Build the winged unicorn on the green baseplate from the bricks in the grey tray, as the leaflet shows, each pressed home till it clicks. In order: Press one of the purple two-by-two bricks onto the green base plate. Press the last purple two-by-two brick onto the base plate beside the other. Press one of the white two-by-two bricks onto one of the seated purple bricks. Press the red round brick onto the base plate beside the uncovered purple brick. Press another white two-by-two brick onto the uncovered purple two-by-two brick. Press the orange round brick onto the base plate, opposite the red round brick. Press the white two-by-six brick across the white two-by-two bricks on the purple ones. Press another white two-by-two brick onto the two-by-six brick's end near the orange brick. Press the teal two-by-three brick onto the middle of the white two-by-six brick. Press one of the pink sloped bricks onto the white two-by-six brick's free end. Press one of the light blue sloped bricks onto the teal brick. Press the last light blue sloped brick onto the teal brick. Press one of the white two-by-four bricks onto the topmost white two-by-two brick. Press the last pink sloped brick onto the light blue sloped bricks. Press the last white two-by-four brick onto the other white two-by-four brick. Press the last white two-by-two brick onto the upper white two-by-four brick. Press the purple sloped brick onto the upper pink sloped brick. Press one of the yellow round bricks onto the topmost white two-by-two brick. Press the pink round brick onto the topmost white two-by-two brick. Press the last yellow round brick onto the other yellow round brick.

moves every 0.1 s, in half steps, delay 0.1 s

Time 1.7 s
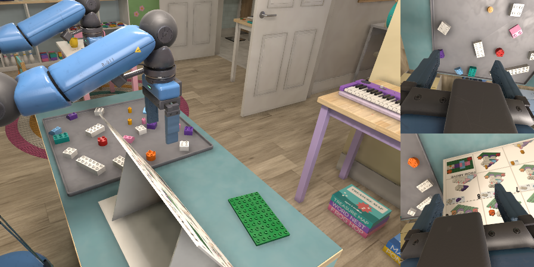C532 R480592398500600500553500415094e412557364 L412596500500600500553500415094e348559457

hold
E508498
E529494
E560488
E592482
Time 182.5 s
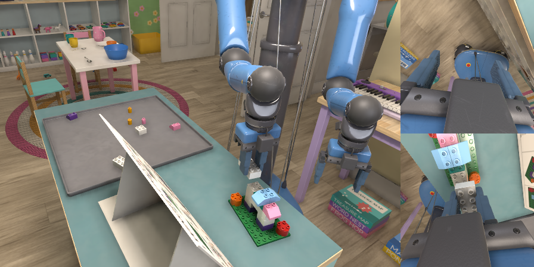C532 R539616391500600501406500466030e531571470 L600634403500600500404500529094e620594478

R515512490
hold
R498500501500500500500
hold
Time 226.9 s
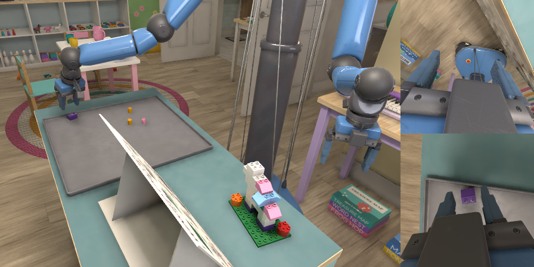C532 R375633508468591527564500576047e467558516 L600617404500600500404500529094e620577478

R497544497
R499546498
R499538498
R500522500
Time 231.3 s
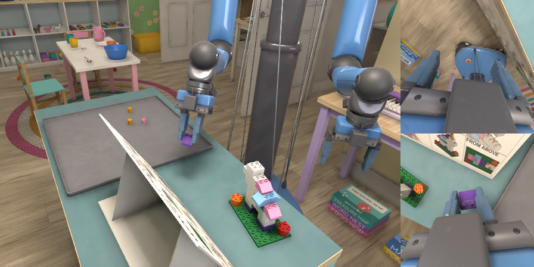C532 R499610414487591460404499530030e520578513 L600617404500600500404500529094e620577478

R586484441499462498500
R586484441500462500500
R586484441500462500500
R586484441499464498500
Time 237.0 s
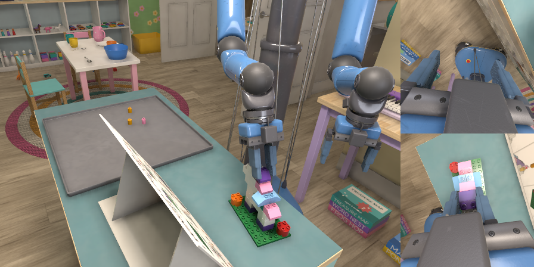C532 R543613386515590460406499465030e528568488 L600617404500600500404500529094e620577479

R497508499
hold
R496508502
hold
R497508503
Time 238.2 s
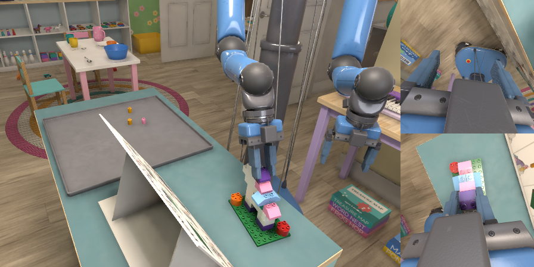C532 R543613386515590460406499465030e528568489 L600617404500600500404500529094e620577478

R504508498
R505508496
R502508495
R500508496
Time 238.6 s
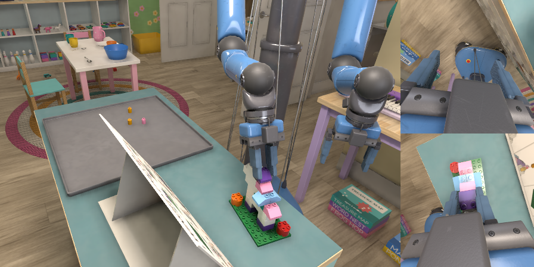C532 R543613385515591460406500465030e528567488 L600617404500600500404500529094e620577479

R496508495
R494508496
R493508499
R492508501
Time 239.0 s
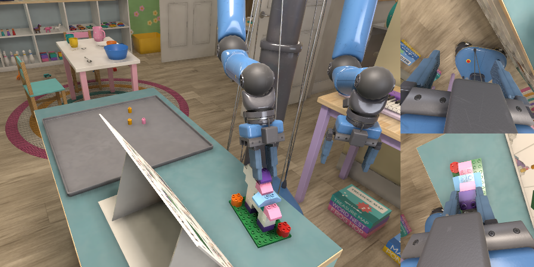C532 R543613385515591460406500465030e528567487 L600617404500600500404500529094e621577479

R492508501
R496506502
R499508503
hold
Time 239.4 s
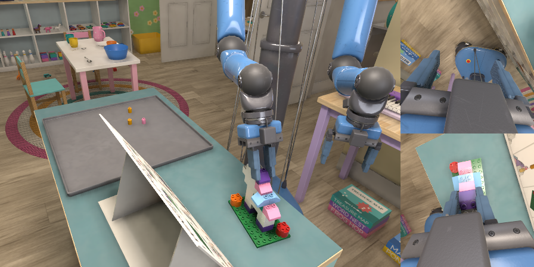C532 R542614385515590460406500465030e527567488 L600617404500600500404500529094e620577478

R501510502
hold
R499512503
R499514503
hold
R499514503
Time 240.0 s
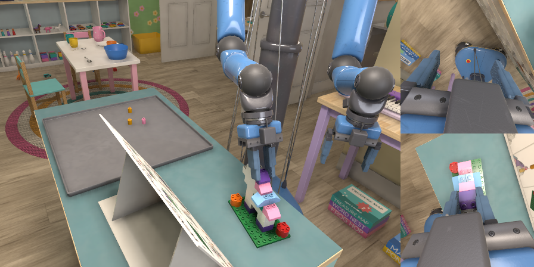C532 R542614385515590460406500465030e527567488 L600617404500600500404500529094e620577478

R501516502
R501518502502500499500
R501522502
R499524503504500498500
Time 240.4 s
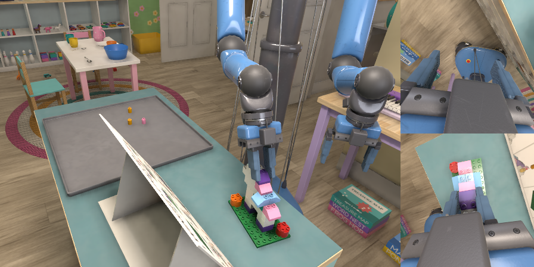C532 R542614385515590460407500465030e527567488 L600617404500600500404500529094e620577479

R499526503
R501530502
R501532502
R500534504504502498500
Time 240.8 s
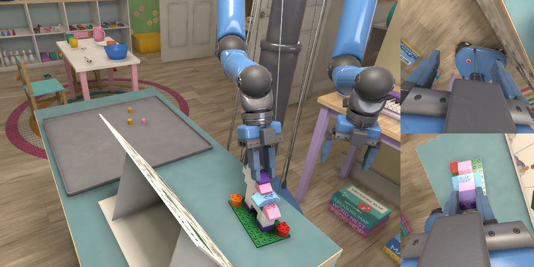C532 R542614385516590460407500465030e527567487 L600617404500600500404500529094e620577479

R498504496500500500500
hold
hold
R500504500
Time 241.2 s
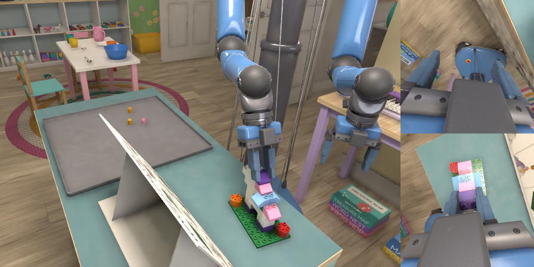C532 R542614384516590459407500464030e527567488 L600617403500600500404500529094e620577478

hold
hold
hold
R500504500502500499510
R500504500502500499509
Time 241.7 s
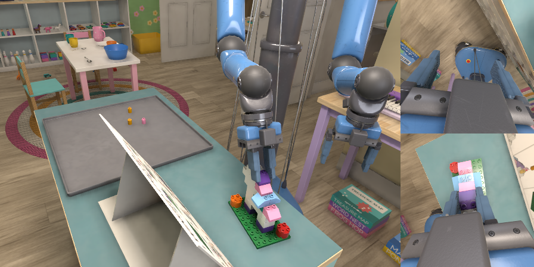C532 R542614384516590460407500464030e527567487 L600617404500600500404500529094e620577478

hold
hold
R500492500
R499470503
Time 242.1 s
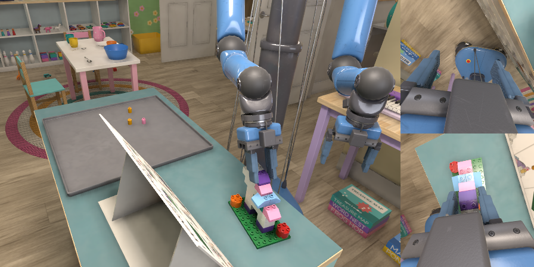C532 R542615384516590460407501464039e527567487 L600617404500600500404500529094e620577478

R492456512501500502500
R469462536503502503500
R448480564505506502492
R437496578507506501500
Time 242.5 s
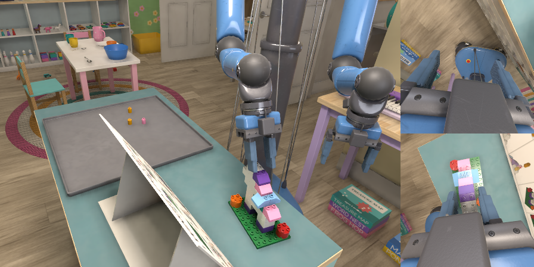C532 R538607390514591461406500466039e525570493 L600617403500600500404500529094e620577478

R433506584507506501500
R431512586508506503500
R431514586508506503500
R431512586508504503500
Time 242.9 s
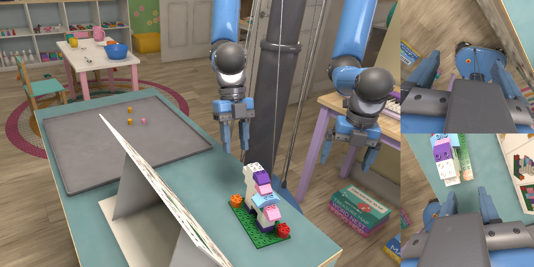C532 R523608408511593465405500470038e522576507 L600617404500600500404500529094e620577478

R433512585510504503500
R431514586510506503500
R431514584508506503500
R431514584508506503500
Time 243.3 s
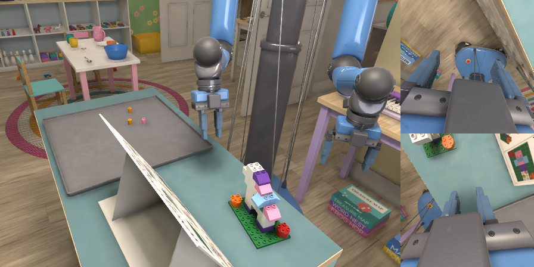C532 R508611427508595471403500474031e520579520 L600617404500600500404500529094e620577478

R431512586508506503500
R433512585507506501500
R433512585509506501500
R431512584510506503500
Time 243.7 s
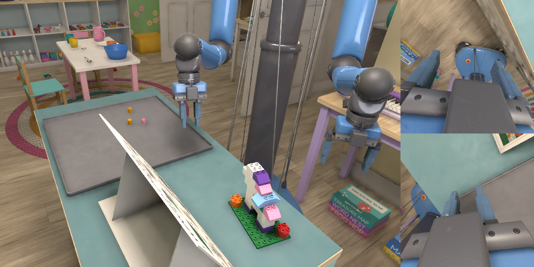C532 R493614446506597475402501478031e522580530 L600617404500600500404500529094e620577478

R431514584508506503500
R431514586508506503500
R431512586510506503500
R433512585510506503500
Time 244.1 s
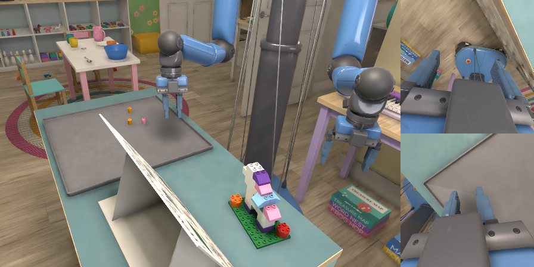C532 R478616465504598481401500483031e525580535 L600617404500600500404500529094e620577478

R433512584508504503500
R431512584508504503500
R430514587509506501500
R431514586509506501500
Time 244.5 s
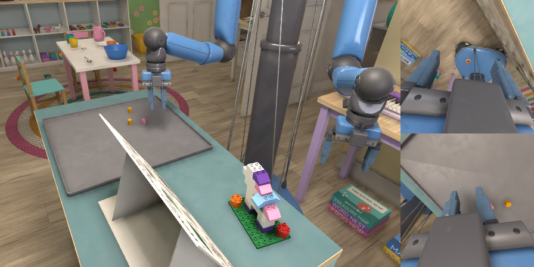C532 R463619483502599486401500486031e525580535 L600617404500600500404500529094e620577478

R431512586510506503500
R430512587510506503500
R431512584510506503500
R431514584510506503500
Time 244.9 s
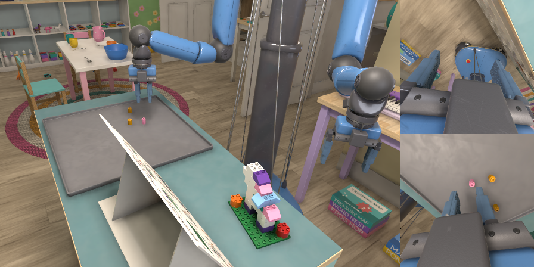C532 R448622502501600492400501491031e520580533 L600617404500600500404500529094e620577478

R433522584509506501500
R440534574507506501500
R451544561507504501500
R470546538507502501500
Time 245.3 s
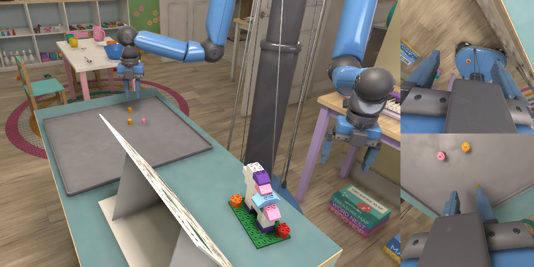C532 R435628519501600498400501496031e512579533 L600617404500600500404500529094e620577478

R486538519505502502500
R494520507
hold
hold
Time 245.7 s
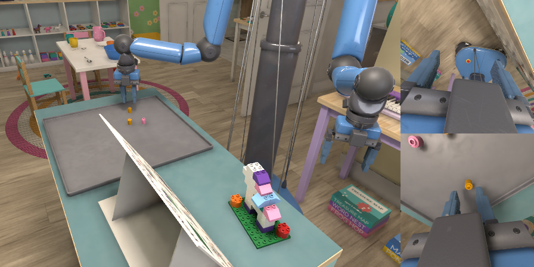C532 R432634523500600500400500497031e511579533 L600617404500600500404500529094e620577478

hold
hold
R498514501
R498528501
R497536499
